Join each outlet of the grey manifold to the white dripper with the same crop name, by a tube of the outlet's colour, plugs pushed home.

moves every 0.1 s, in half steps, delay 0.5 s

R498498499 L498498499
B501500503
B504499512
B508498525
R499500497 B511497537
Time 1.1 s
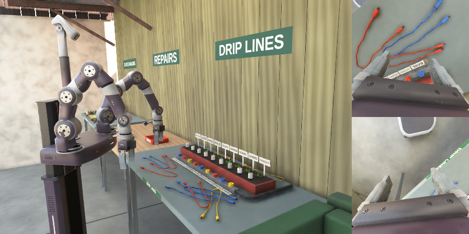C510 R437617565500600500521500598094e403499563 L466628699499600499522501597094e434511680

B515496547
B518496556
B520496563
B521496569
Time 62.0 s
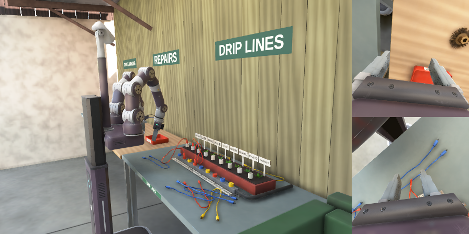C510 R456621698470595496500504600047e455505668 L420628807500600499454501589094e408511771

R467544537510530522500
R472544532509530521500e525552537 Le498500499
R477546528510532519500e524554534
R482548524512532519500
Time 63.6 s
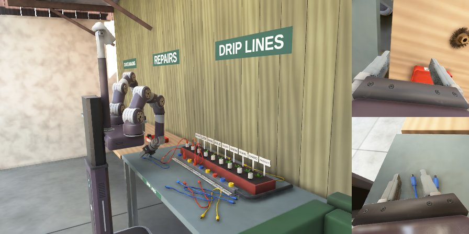C510 R433656723441561552567502574047e467551690 L421628807500600499454501589094e408511771

R501518498
R499510497
R499508497498500499476
hold
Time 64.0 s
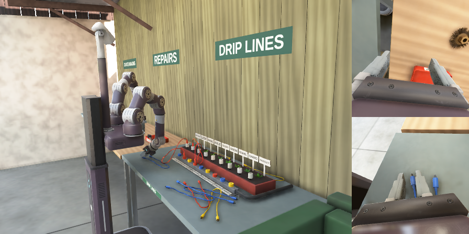C510 R434657724440561551566501575025e468553690 L420628807500600499454501589094e408511771

hold
hold
hold
hold
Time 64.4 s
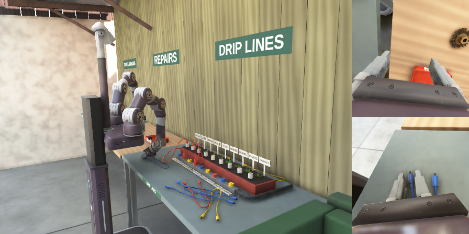C510 R435660724440561552565500576014e469556691 L420627806500600499454501589094e408511771

hold
R495494493494496490500
R499478490491490479500
R510460494493486473500
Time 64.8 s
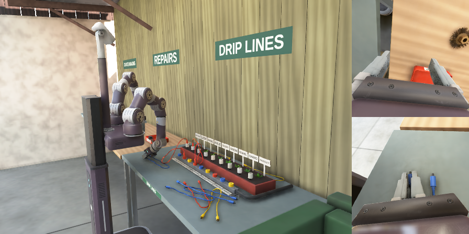C510 R435660724440561552565500576011e469556691 L420628807500600499454501589094e408511771

R518456492492484470500
R527458493491484467500
R535460490491484467500
R544464488491484467500
R549470487489486466500
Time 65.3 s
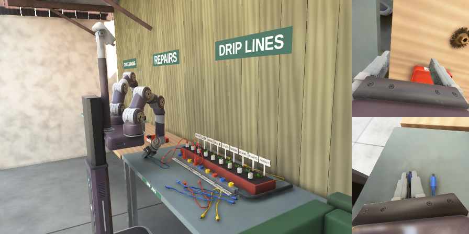C510 R435658724443567548563498578011e466551691 L421628807500600499454501589094e408511771

R555474485489486466500
R560476484489484466500
R565478484491484467500
R567482483492484466500
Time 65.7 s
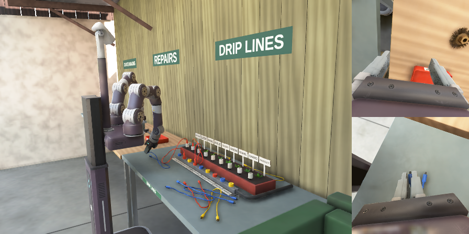C510 R441649722456582537551489585011e461534688 L420628807500600499454501589094e408511771

R568486481490484465500
R568490481490484465500
R568494481490486465500
R568496481489486466500
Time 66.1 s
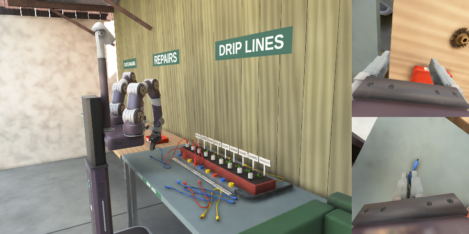C510 R453643719474593527538484591011e459523685 L420628807500600499454501589094e408511771

R567500483491484467500
R565504484492484466500
R561506482490486465500
R556508483490486465500
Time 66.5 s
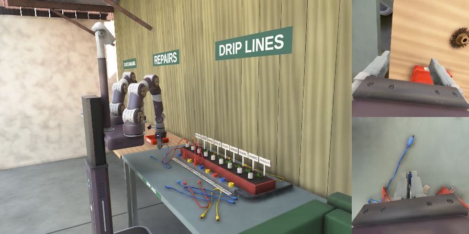C510 R468640716496598519522482596011e460518685 L420628807500600499454501589094e408511771

R551510488492484466500
R545512489492484466500
R538516490490484465500
R529518494492484466500
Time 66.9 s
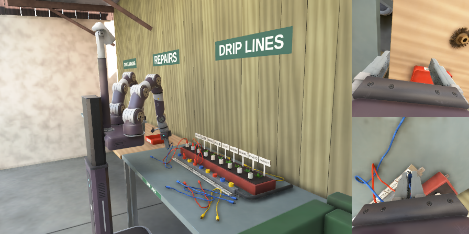C510 R483640713518597513506485599011e463517688 L421628807500600499454501589094e408511771

R519518495493488473500
R511514497496492479500
R504506498498494487500
hold
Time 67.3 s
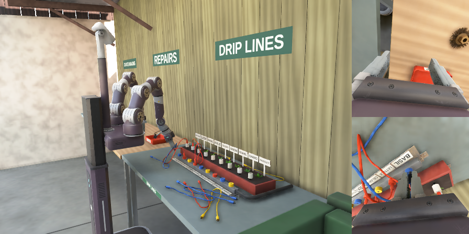C510 R494642711541590511492492599011e464523692 L420628807500600499454501589094e408511771

hold
hold
hold
R504500498499500497500
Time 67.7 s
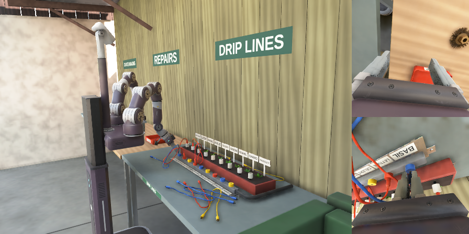C510 R499646711558581511482500598011e463531697 L420628807500600499454501589094e408511771

R507500500498500496500
R506500501499500497500
hold
R499502497
R498506496
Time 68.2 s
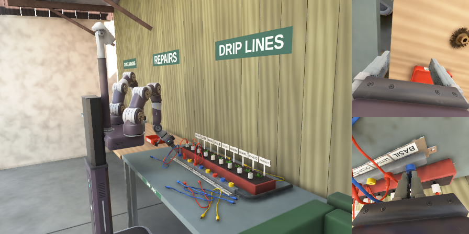C510 R499646711560579511481501598011e462532698 L420628807500600499454501589094e408511771

R499508495
R499510495499500502500
R499512495498500503500
hold
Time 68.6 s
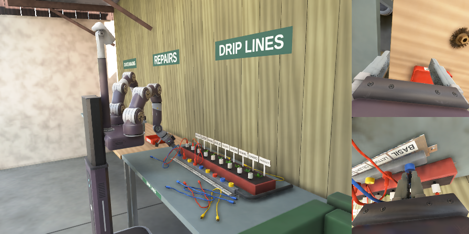C510 R501647711561578511481502598011e462533698 L420628807500600499454501589094e408511771

hold
R498514492499500506500
R498520492
R499522490497500505500
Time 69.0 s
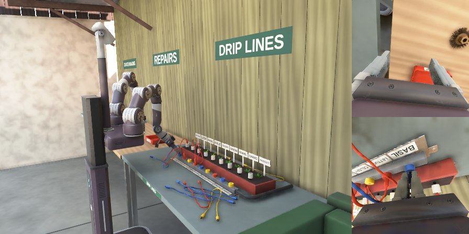C510 R501647711562578511481502598011e462534699 L420628807500600499454501589094e408511771

R497526489496500507500
hold
hold
R498510492498500503500
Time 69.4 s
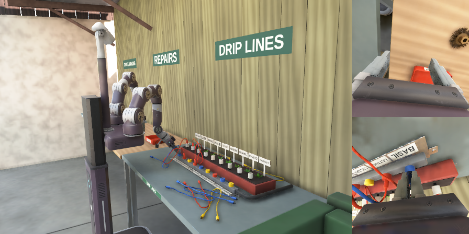C510 R501648711562578511481501598011e463535699 L420628807500600499454501589094e408511771

R499504495497500501500
R499500495
R499496497500502500500
R499498495500502500500
R499500495500500500521
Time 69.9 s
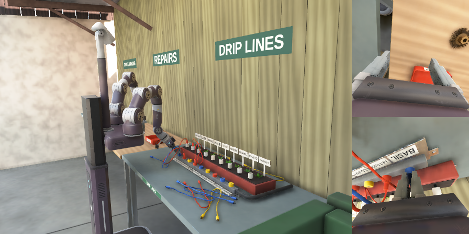C510 R501650711561578511480501598011e463536699 L420628807500600499454501589094e408511771

hold
hold
hold
hold
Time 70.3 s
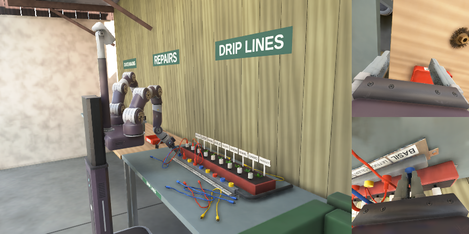C510 R501650711561578511481502598011e463536699 L421628807500600499454501589094e408511771

hold
hold
R488474498500504500500
R475448499500510500500
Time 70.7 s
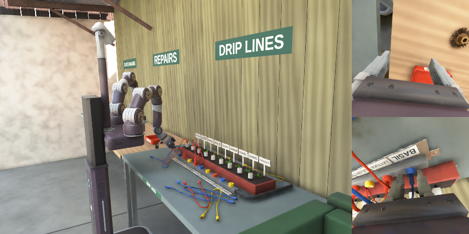C510 R501650711561578511481502598032e463536699 L420628807500600499454501589094e408511771

R471432506500516500500
R474426517500520500500
R486430536500524500500
R504440553500526500500
R524464562501528503500
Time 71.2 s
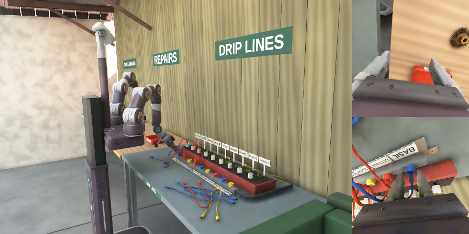C510 R499646711562578509483502598032e462534699 L421628807500600499454501589094e408511771

R540486567501530503500
R550508558502530501500
R550524545500528500500
R542530524500524500500
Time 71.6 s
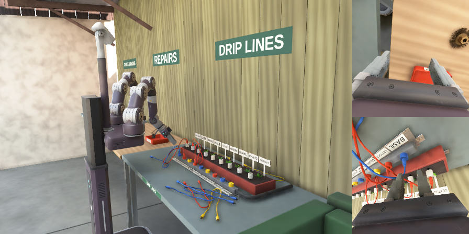C510 R495631717562578499499502600032e453521697 L420627807500600499453501589094e408511771

R531526506503518499500
R526518494503510499500
R525512489
R526510487
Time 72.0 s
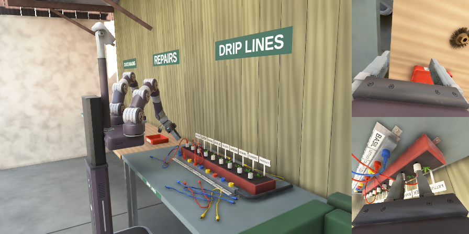C510 R504630731559579485521502598032e456525702 L421628807500600499454501589094e408511771

R525510489
R516506493
R503500495
hold
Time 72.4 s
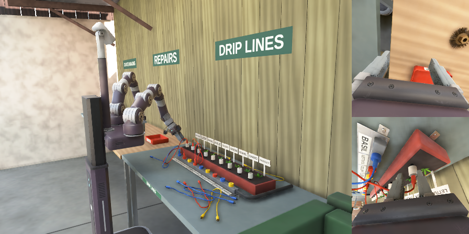C510 R511635733557580479533502594032e462534706 L420628807500600499454501589094e408511771

hold
R499498497
hold
R504498498504500498492
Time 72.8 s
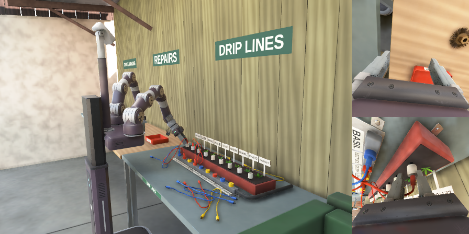C510 R515637731557580479533502595032e465536705 L421628807500600499454501589094e408511771

R511496501509500492500
R511496501511500493500
R504496500
hold
R501498498
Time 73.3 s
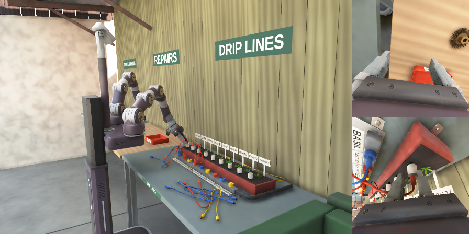C510 R515637731557580479532502595032e465536705 L420628807500600499454501589094e408511771

R499498497500500500476
R499498497
hold
hold
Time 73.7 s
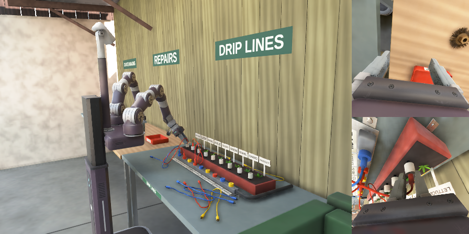C510 R517637732560578484532495594024e466535704 L420628807500600499454501589094e408511771

hold
hold
R502500497495500501500
R502502497491500504500
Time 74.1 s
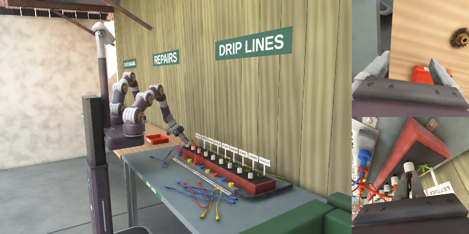C510 R517636732560578483533495594011e466535704 L420628807500600499454501589094e408511771

R501506494494500503500
R501512491500500504500
R501518489
R501522487500500504500
R501524487
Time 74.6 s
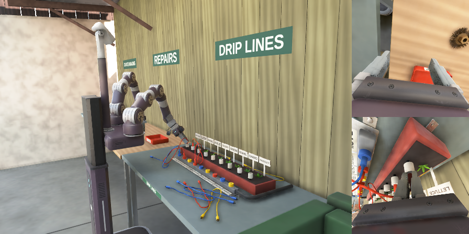C510 R517636732559579482532497595011e466535705 L420628807500600499454501589094e408511771

hold
hold
R501514491497500501500
R501504494496500500500
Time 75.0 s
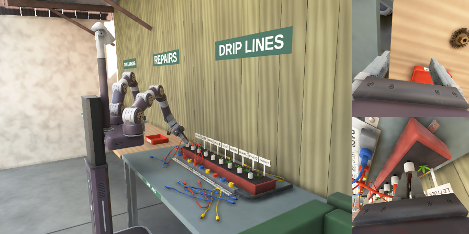C510 R517636732558579481532499595011e466536705 L420627807500600499453501589094e408511771

R500498496497502498500
R502496497
R502498497
R501500494500500500521
hold
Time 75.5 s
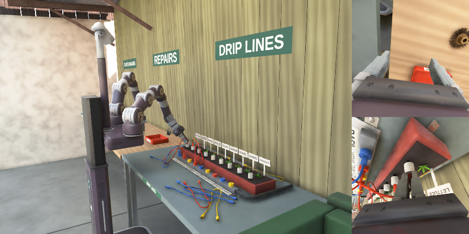C510 R517636732558579482532499595011e466536705 L420628807500600499454501589094e408511771

hold
R499498497
hold
hold
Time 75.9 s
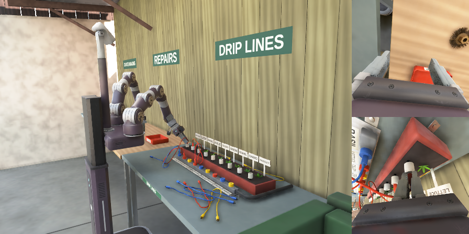C510 R517636732558579480533500595011e466536705 L420628807500600499454501589094e408511770

hold
hold
hold
hold
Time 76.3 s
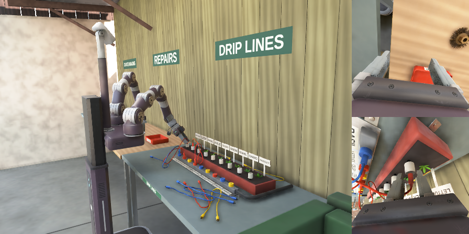C510 R517636732558579480532500595032e466536705 L421628807500600499454501589094e408511771

hold
hold
R498498496
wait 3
R496496500504500498491
R489494503506500497468
R492496502506500497500
R494496499503500499500
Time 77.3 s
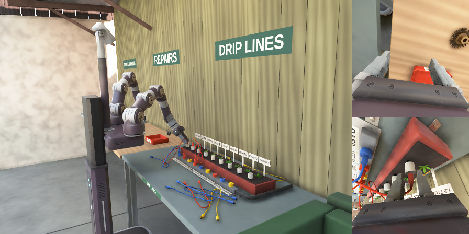C510 R517636732558579480532500595032e466536705 L420628807500600499454501589094e408511771

hold
hold
hold
R494496499496500502500
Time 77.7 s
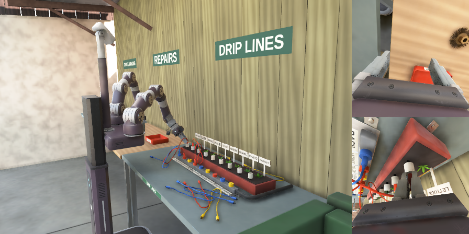C510 R516636732560578482533497595011e465535705 L421628807500600499454501589094e408511771

R496498500494500503500
R495504497495500504500
R494512494499500506500
R493520492500500507500
R493524492
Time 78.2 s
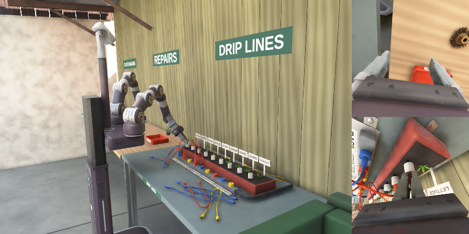C510 R516636732560578483532496595011e465535705 L421628807500600499454501589094e408511771

R493522492500500507500
hold
hold
R494512494498500503500
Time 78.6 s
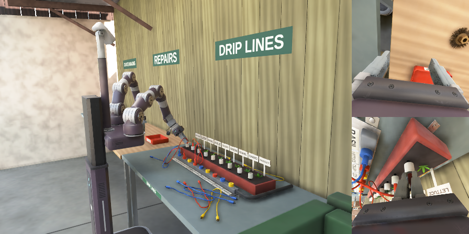C510 R516636732559578480533500595011e465536705 L420627807500600499454501589094e408511771

R495502497499500502500
R494498499499500502500
R494494499500500500500
R494496499
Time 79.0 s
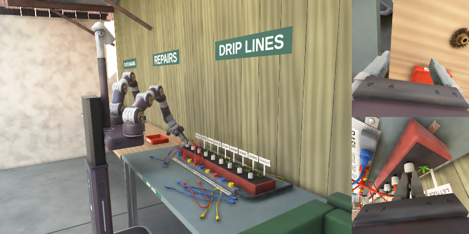C510 R517637732559579481532499595011e466536705 L420628806500600499454501589094e408511771

R494500499501500503521
hold
R497498498500500500500
hold
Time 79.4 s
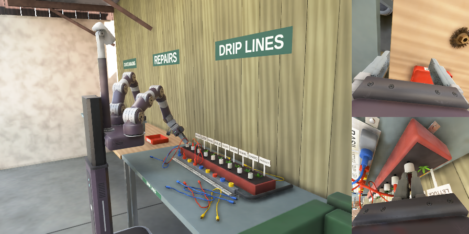C510 R517637732559578480532500595011e465536705 L421628807500600499454501589094e408512771

hold
hold
R497488498508496493500
R494478499515492486500
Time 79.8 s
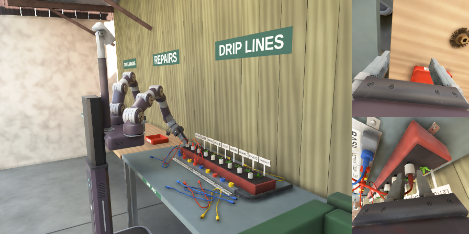C510 R516637733558579480532500595032e465536705 L420627807500600499453501589094e408511771

R490470501522488482500
R490466501526486483500
R487466502530486485500
R486466501532486488500
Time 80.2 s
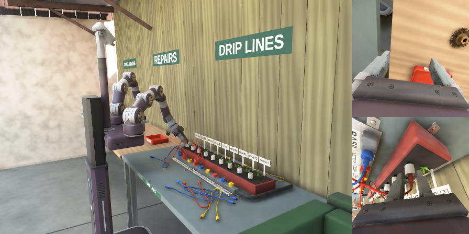C510 R516637733559579480532500595032e465536706 L420628807500600499454501589094e408511771

R483466502533486494500
R481466501533486498515
R479464500533488503500
R477464500533488507500
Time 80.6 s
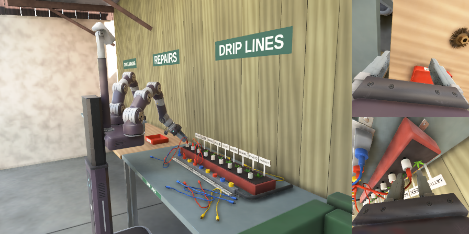C510 R514631733569573497523482596032e461529702 L420628807500600499454501589094e408511771

R473466498530488512500
R471466498529488519500
R469466498522488526500
R464468498514490531500
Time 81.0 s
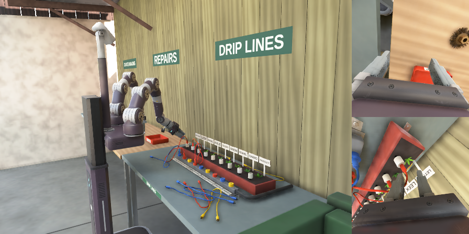C510 R511624734571566523511457590040e459522695 L421628807500600499454501589094e408511771

R459468495506492533500
R456472493499494534500
R454476492492494534500
R452480491484494532500
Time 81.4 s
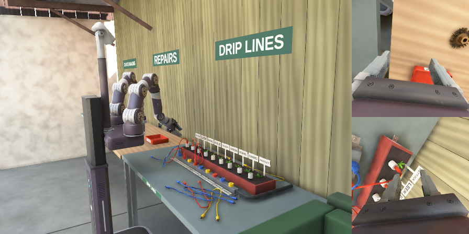C510 R505616734562565545509438578047e458515685 L420628807500600499454501589094e408511771

R461486492482496524500
R470490497484496516500
R469492501486496513500
R467496497484496512500
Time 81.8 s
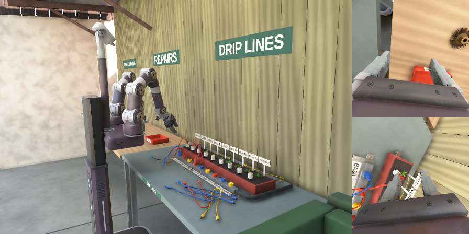C510 R496610734542575552519437575047e456506675 L420628807500600499454501589094e408511771

R459502491477494512500
R451504488472494516500
R447508488469494517500
R446514490468494519500
